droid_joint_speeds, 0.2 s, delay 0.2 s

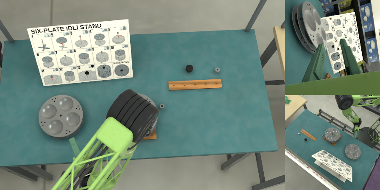R joints -9 77 141 113 103 -122, 563 299 112, 30 95 -6, 5 4 100, 34. Torso joints 873. Base. Camera 538 -129 1497, 25 25 -93, 73 -69 1

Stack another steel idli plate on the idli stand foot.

[-0.01, 0.01, 0.00, 0.00, 0.01, 0.00, 0.68, 0.000, 0.000, 0.000, 0.00]
